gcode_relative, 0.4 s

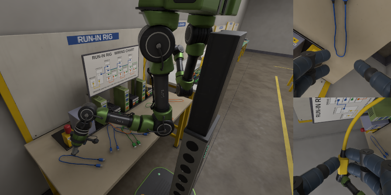R 406 -241 592, 47 81 -34, -17 -30 -94, 7, tips 0 -11 144, 12 13 146, -12 13 146. L 344 452 243, 42 -7 -91, -41 87 -26, 32, tips 0 25 145, 12 -24 146, -12 -24 146. Base. Camera -213 675 843, 50 -71 -50, -80 -60 5

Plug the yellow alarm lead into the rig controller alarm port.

T1 G91 G1 X-0.7 Y0.9 Z0.4 A0.0 B0.0 C0.0 S0.0
T2 G91 G1 X-0.6 Y0.8 Z-0.1 A-0.1 B0.0 C0.0 S32.1
M100 (base) -36.5 76.4 0.0
